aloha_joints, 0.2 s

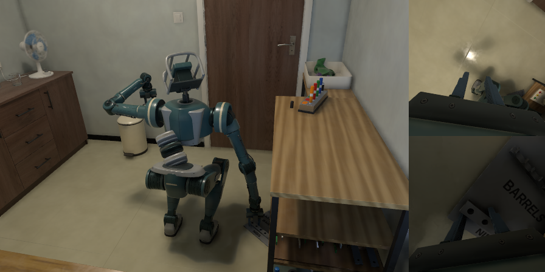R joints -14 27 -31 35 -117 17 -39, 66 -404 23, 0 1 -100, 27 -96 -1, 52. L joints 68 89 -36 126 -74 114 60, 302 381 737, 8 3 -100, 34 -94 0, 36. Torso joints 23. Base. Camera -1472 -590 1486, 85 28 -45, 29 -96 -5
[1.192, 1.550, -0.624, 2.197, -1.300, 1.981, 1.041, 0.33, -0.239, 0.472, -0.545, 0.608, -2.047, 0.299, -0.679, 0.47, 0.023, 0.000, 0.000, 0.000]

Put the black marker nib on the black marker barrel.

[1.192, 1.550, -0.624, 2.197, -1.300, 1.980, 1.040, 0.33, -0.250, 0.461, -0.518, 0.603, -2.074, 0.300, -0.568, 0.00, 0.023, 0.000, 0.000, 0.000]
